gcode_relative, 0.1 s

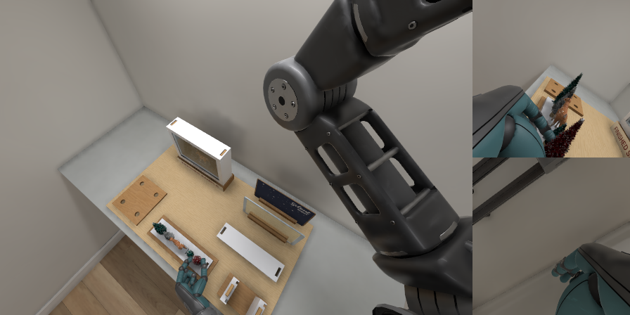R 303 -250 1040, 93 -5 36, -36 0 93, 96, tips 15 -12 123, 21 106 124, 4 106 125, -13 107 122. L 341 24 69, 68 -62 -39, -67 -74 1, 14, tips 16 -27 124, 16 -67 125, 7 -45 63, -10 -43 56. Base. Head -36 57. Camera 217 -41 767, 44 -32 -84, -58 -81 0

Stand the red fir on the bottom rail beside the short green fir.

T2 G91 G1 X0.0 Y0.0 Z0.0 A0.0 B0.0 C0.0 S14.8
T2 M100 (thumb) -0.1 1.1 0.0
T2 M100 (middle) 0.0 0.8 4.4
T2 M100 (ring) 0.0 0.6 3.8
